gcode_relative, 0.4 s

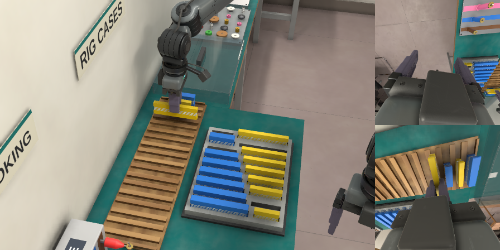R 110 -370 70, 0 0 -100, -96 -27 0, 11. L 448 209 228, 0 0 -100, 0 -100 0, 94. Base. Camera 1081 187 953, -67 -36 -65, -48 88 1

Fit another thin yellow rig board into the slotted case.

T1 G91 G1 X0.2 Y59.4 Z20.2 A0.0 B0.0 C0.0 S0.2
